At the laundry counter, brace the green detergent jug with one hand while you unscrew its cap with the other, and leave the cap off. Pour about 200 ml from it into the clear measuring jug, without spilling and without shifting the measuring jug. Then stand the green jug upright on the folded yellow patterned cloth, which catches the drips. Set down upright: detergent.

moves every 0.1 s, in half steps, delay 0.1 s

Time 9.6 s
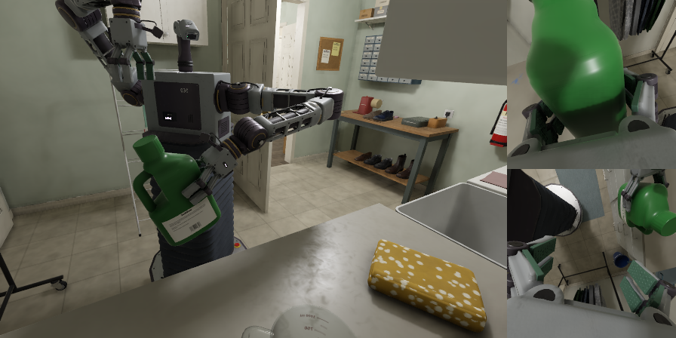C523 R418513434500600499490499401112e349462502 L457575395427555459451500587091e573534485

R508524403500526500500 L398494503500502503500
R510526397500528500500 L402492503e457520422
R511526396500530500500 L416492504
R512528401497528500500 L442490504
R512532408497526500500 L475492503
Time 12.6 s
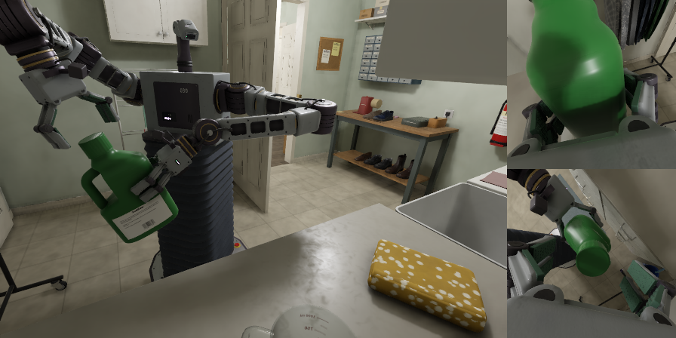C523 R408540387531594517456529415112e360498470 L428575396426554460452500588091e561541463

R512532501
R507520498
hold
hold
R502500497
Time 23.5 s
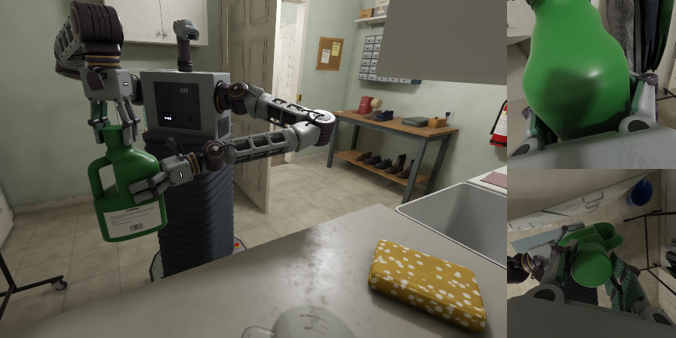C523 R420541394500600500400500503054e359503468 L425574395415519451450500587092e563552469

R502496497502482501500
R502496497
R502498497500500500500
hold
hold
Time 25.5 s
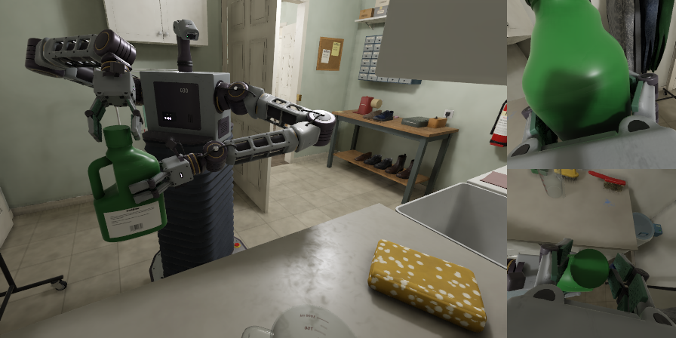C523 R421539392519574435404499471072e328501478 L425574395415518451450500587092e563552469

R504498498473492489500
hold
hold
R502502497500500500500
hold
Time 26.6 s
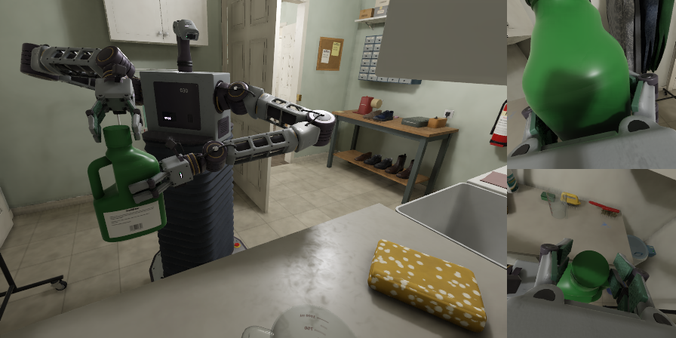C523 R421538392527560425406500467072e320504482 L425574395415518451450500587092e563553469

hold
hold
hold
hold
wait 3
R501490498
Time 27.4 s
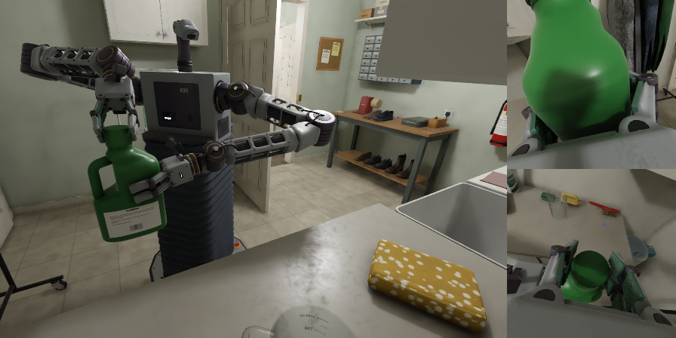C523 R421538392527560425406500467055e320504482 L425574395415518451450500587092e563553469

R501470498
R502446497
R504426498
R504432498 L506496495
R502454497 L514496488502500504500
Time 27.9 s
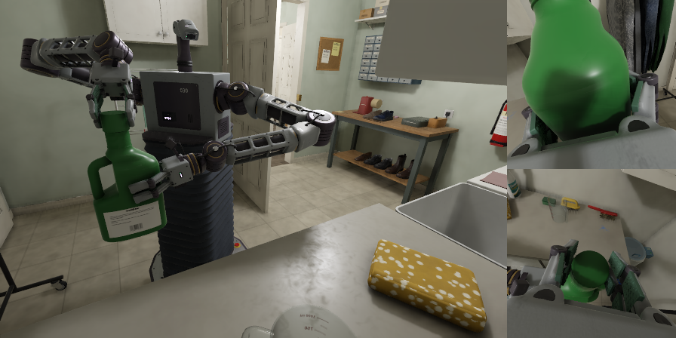C523 R421527392527560425406500467055e321500483 L425574395415518451450500587092e563553469

R502478497 L519496482504502505500
R502482497 L520494480505502504500
R502482497 L519494482505502504500
R501480498 L521494483504502505500
R502484497 L522492481504500505500
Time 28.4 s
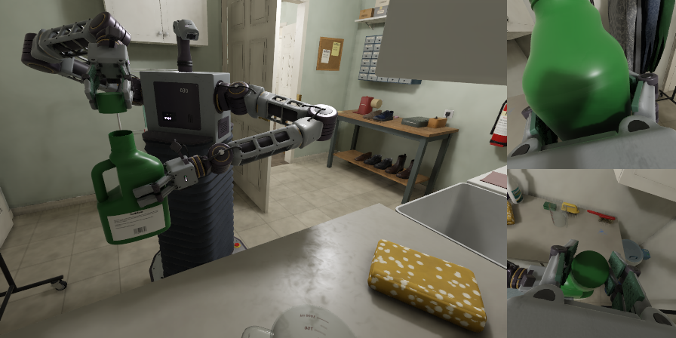C523 R421518392527560425406500467055e322497484 L429574392413519453452495587092e565547469

R506494489 L524490478505500504500
R509502482 L524490478504500505500
R509506479 L528490476505500506500
R509506479 L530492477506500505500
R510506480 L526490479
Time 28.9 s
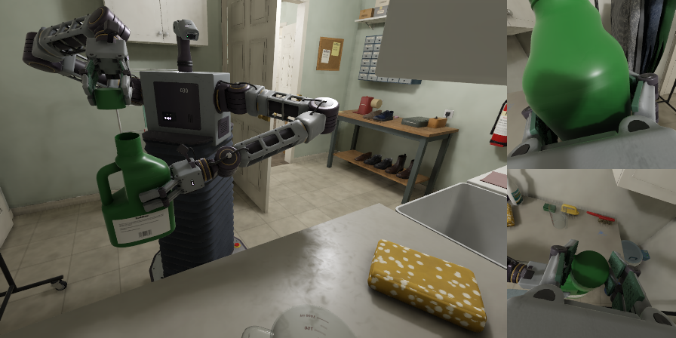C523 R422517389527560425406500467055e324497482 L435574388413518455453489587092e565540469

R510506480 L526488479504498505500
R510506480 L527490481505498506500
R512508471 L535492477507500508500e504498511
R522512449 L551492466513500510500e508498513
R530518430 L565494454517498511500
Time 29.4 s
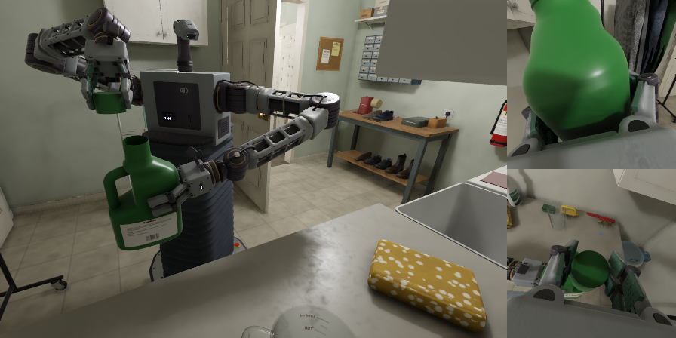C523 R424518384527560425406500467055e328498479 L441574384412518456453482587092e566537470

R537522418 L578492444518498513500
R539526412 L583492440519498515500
R535542418 L586494440522498514500
R528564431 L584490439521496516500
R521582446 L584492439521496516500
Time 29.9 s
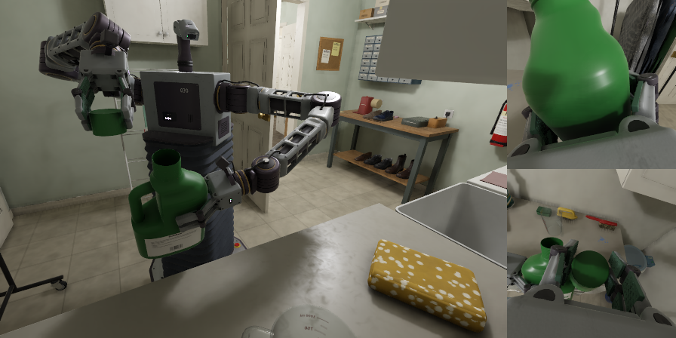C523 R433525363527561425406500466055e345504470 L462574370410518460456462581092e567536472

R517590458 L582492439522496517500
R515594464 L583492437523496515500
R517596465 L584492439523496515500
R516598462 L586492437522496517500
R516598462 L586492437522496517500e480494467
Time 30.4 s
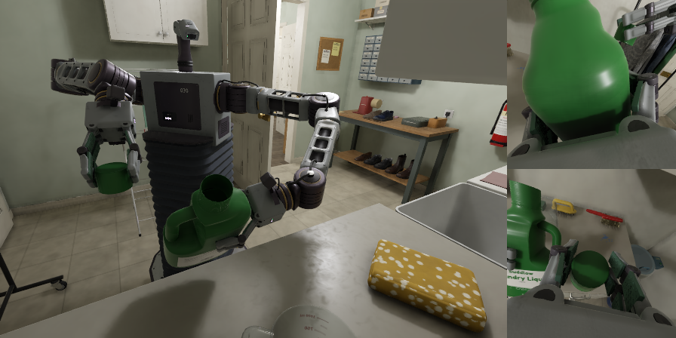C523 R438549351527560425406500466055e354516465 L485573355408516463461441571092e565537467

R514594465 L580492441522496517500
R514586468 L574492443522496517500
R513588470 L559494452527496518500
R512594471 L537494465530496520500
R509598479 L517492478533496523500
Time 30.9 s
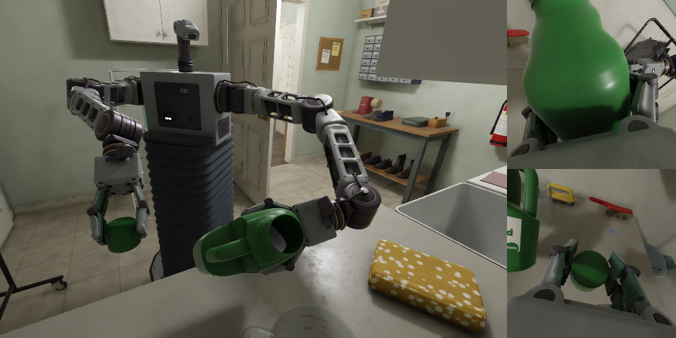C523 R442574342527561425406500466055e365530462 L506573341407513466469423556092e555538455

R506600489 L507494485533496523500
R502592494 L504494488530496520500
R501578496 L503496492527498518500
R501564498 L505496494522498514500
R502548497 L503498492518500513500
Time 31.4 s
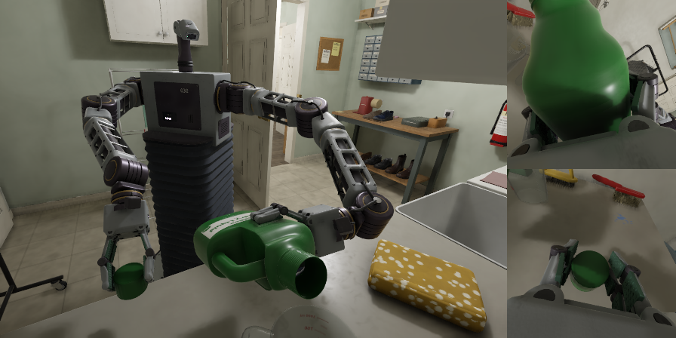C523 R442599340527560425406500466055e373544463 L508573338406508467481407532092e551540451

R501530496 L502496494514500511500
R502516497
hold
hold
hold
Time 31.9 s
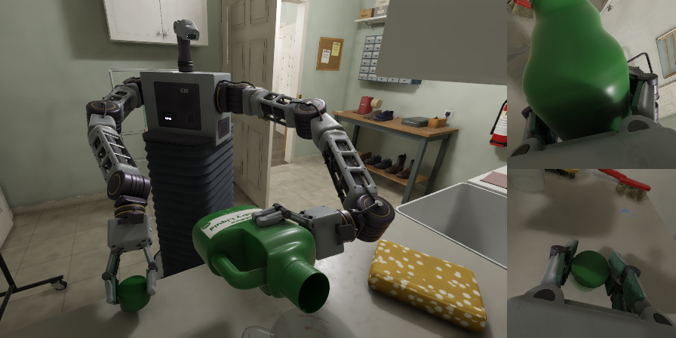C523 R442606340526560425406500467055e375548463 L508573337406506467485404525092e550540450

R501506496 L502498497
R501512496
R501514496
R502514497
R502514497
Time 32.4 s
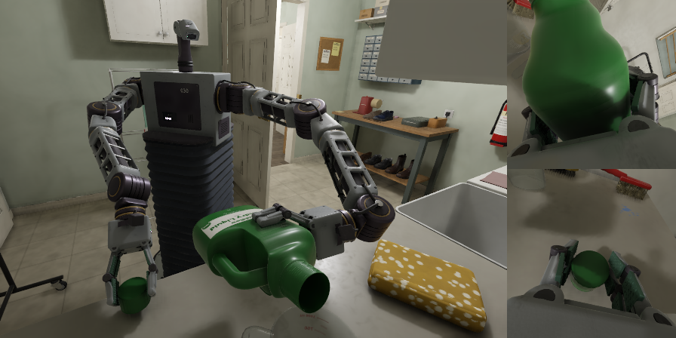C523 R442608340526560425406500467055e375548464 L509573337406506467485404525092e550540450

R501514496
R501512496
R502512494
R502514494
R501514496
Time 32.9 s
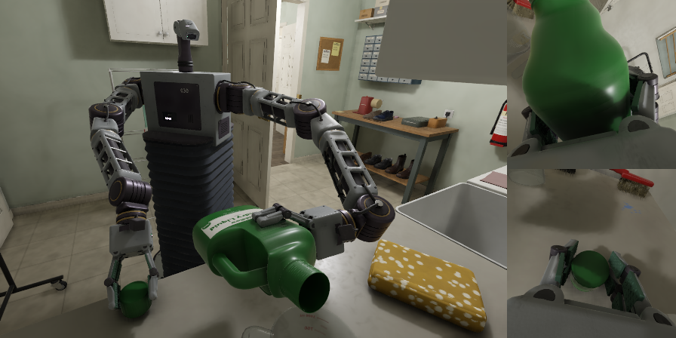C523 R443611340527560425406500467055e377550464 L509573337406506467485404525092e550540450

R501514496
R501514496
R502516497
R502502494 L502504497500500500500
L501504496
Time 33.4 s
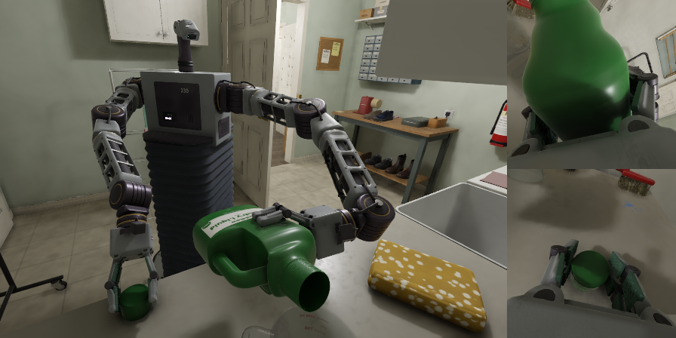C523 R442612340526560424406499467055e378551464 L509572338406506467485404525092e550540450

R502502494
hold
hold
hold
R502504497500500500529
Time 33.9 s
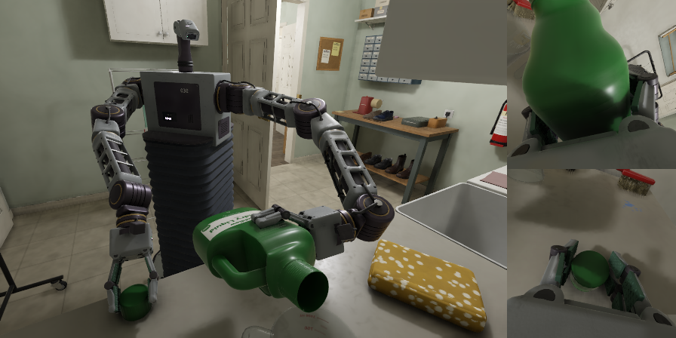C523 R442612340526560425406500467055e377551464 L508573337406508467483405526092e550540450

hold
hold
hold
hold
hold
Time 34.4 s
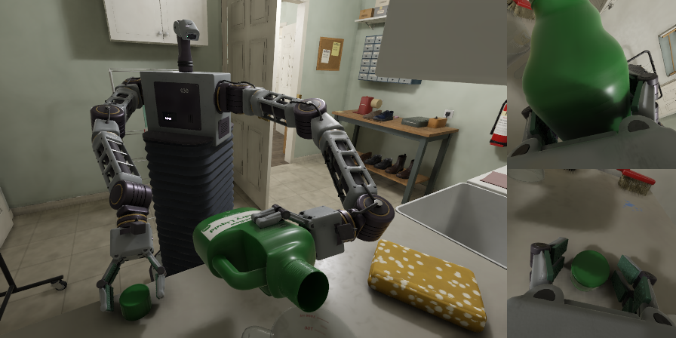C523 R442612340527560425406500467084e377551464 L509573338406508467483405526092e550540450

R502498497
R497478508
R491458521
R487446530498504499500
R487444538497506498500
R486442542491512498500
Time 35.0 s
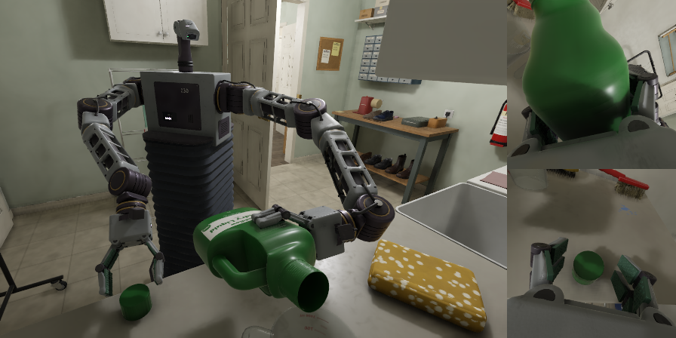C523 R441604345526559424405500468084e366544463 L509573337406508467483405526092e550540450

R483440545487516498500
R486442545485518496500
R487450538488516496500
R492468524492510497500
R497488508
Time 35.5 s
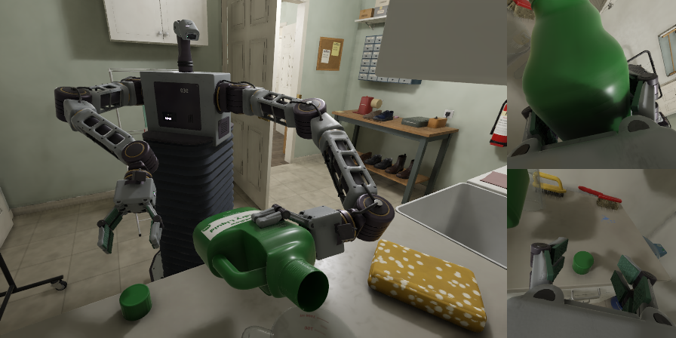C523 R436589357516550415402500481084e351536463 L509573338406508467483405526092e550540450

hold
hold
hold
hold
hold
R500502500
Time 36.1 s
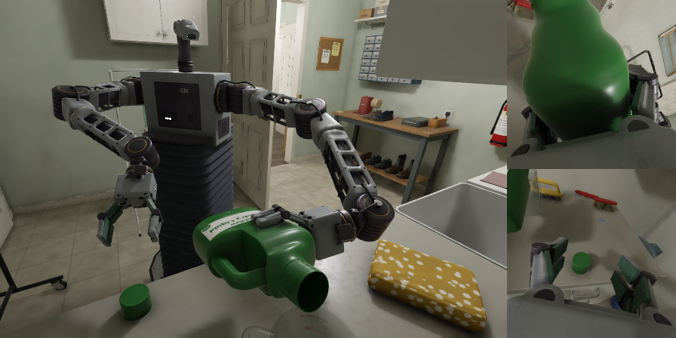C523 R436587358515549414401500483084e350536464 L508573338406508467483405526092e550540450

hold
hold
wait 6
L502488497515500514500
L501480498525500519500
L502478497530500520500
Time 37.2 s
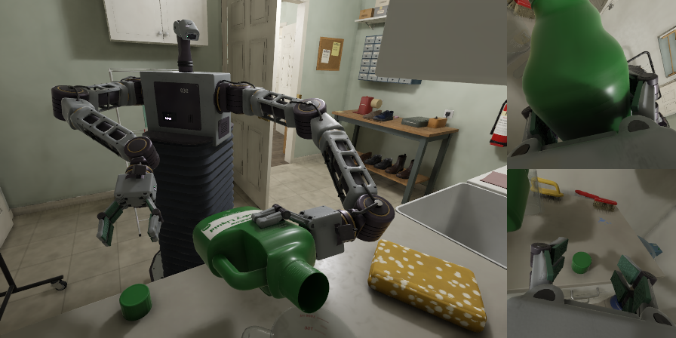C523 R436587358515549414401500483084e349535464 L509573338406506468486404523092e550540450

L502482497527498518500
L502484497518498513500
hold
hold
R501502498
